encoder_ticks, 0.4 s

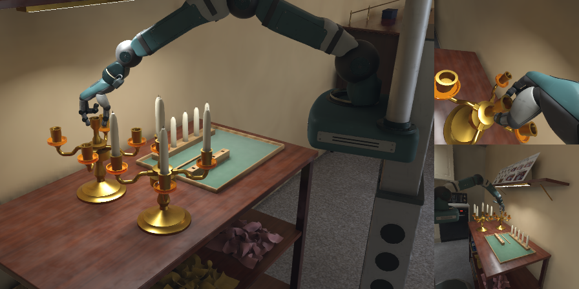R joints -13 58 65 21 0, 776 183 1001, 0 0 -100, 97 23 0, 21, tips 14 21 124, 16 70 126, 7 44 70. Torso joints 735. Base. Camera -34 1277 1503, 33 -86 -40, -93 -36 2
1898,2703,2786,2284,2049,21,14,21,124,16,70,126,7,44,70,735,0,0,2048

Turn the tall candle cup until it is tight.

1899,2703,2786,2284,2049,6,-2,32,124,32,59,125,7,44,69,735,0,0,2048
